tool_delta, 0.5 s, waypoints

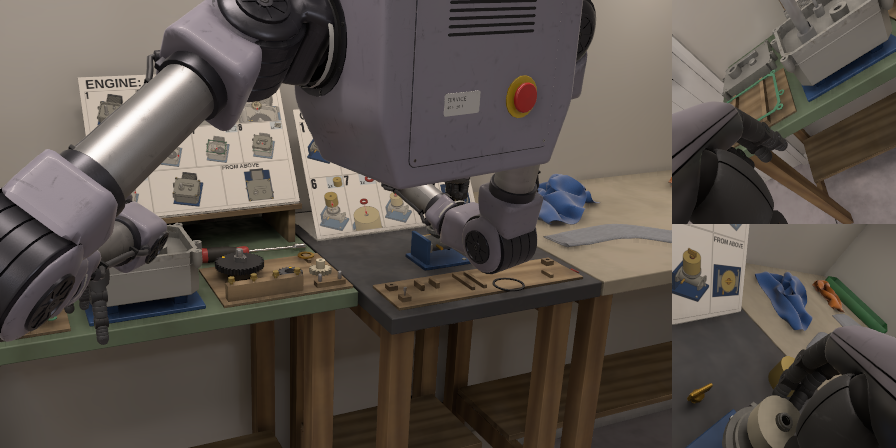R 227 496 1539, 12 99 11, 72 -16 67, 42, tips 15 17 124, 23 74 125, 5 74 125, -12 43 56, -28 40 51. L -328 479 982, 0 100 0, 55 0 -83, 96, tips 15 12 123, 26 -105 124, 5 -106 125, -16 -106 122, -40 -102 103. Base. Camera 597, 1 32 95, 100 -2 0

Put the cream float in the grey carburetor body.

R500500503500500500486t501502500i500499500m500499500r500500500l500500500 L500500500 B500500500
